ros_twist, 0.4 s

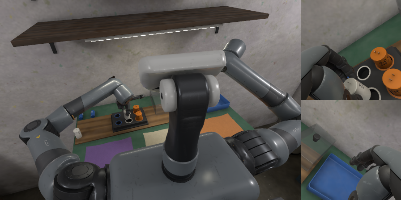R 499 -345 291, 0 0 -100, 100 0 0, 96, tips 17 -13 122, 29 106 124, 6 107 125, -18 107 121. L 601 74 110, 1 -1 -100, -98 -17 -1, 25, tips 17 -24 123, 25 -65 125, 6 -65 125, -13 -42 57. Base. Camera -110 88 715, 78 -18 -61, -25 -97 -4

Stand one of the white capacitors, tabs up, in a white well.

right_twist: {linear: {x: 0.000, y: 0.000, z: 0.000}, angular: {x: 0.00, y: 0.00, z: 0.00}}
right_gripper: {position: 0.096}
right_thumb: {thumb_x: 0.000, thumb_y: 0.000, thumb_z: 0.000}
right_index: {index_x: 0.000, index_y: 0.000, index_z: 0.000}
right_middle: {middle_x: 0.000, middle_y: 0.000, middle_z: 0.000}
right_ring: {ring_x: 0.000, ring_y: 0.000, ring_z: 0.000}
left_twist: {linear: {x: -0.006, y: -0.011, z: -0.026}, angular: {x: 0.00, y: 0.00, z: 0.00}}
left_gripper: {position: 0.010}
left_thumb: {thumb_x: 0.000, thumb_y: 0.000, thumb_z: 0.000}
left_index: {index_x: 0.000, index_y: 0.000, index_z: 0.000}
left_middle: {middle_x: 0.000, middle_y: 0.000, middle_z: 0.000}
left_ring: {ring_x: 0.000, ring_y: 0.000, ring_z: 0.000}
cmd_vel: {linear: {x: 0.000, y: 0.000}, angular: {z: 0.000}}
